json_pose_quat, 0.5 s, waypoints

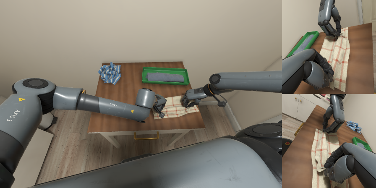R 366 -361 839, -11 -1 -99, 51 86 -6, 0, tips 17 42 122, 24 56 124, 6 56 124, -13 52 121. L 375 -176 839, -12 4 -99, -56 82 10, 0, tips 17 -44 121, 24 -53 123, 6 -56 123, -13 -52 121. Base. Head -13 56. Camera 119 -16 1438, 54 -12 -83, -22 -98 0
{"right": {"position": [0.366, -0.361, 0.839], "rotation": [0.054, -0.267, -0.962, 0.018], "gripper": 0.000, "thumb": [0.017, 0.042, 0.122], "index": [0.024, 0.056, 0.124], "middle": [0.006, 0.056, 0.124], "ring": [-0.013, 0.052, 0.121]}, "left": {"position": [0.375, -0.176, 0.839], "rotation": [0.053, 0.299, -0.952, -0.037], "gripper": 0.000, "thumb": [0.017, -0.044, 0.121], "index": [0.024, -0.053, 0.123], "middle": [0.006, -0.056, 0.123], "ring": [-0.013, -0.052, 0.121]}, "base": [0.000, 0.000, 0.000], "head": [-0.223, 0.985]}

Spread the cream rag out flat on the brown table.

{"right": {"position": [0.365, -0.361, 0.838], "rotation": [0.054, -0.263, -0.963, 0.018], "thumb": [0.019, 0.052, 0.118], "index": [0.023, 0.049, 0.122], "middle": [0.006, 0.053, 0.123]}, "left": {"position": [0.372, -0.176, 0.838], "rotation": [0.052, 0.301, -0.951, -0.039], "thumb": [0.018, -0.050, 0.118], "index": [0.023, -0.049, 0.122], "middle": [0.006, -0.054, 0.123], "ring": [-0.013, -0.053, 0.121]}}
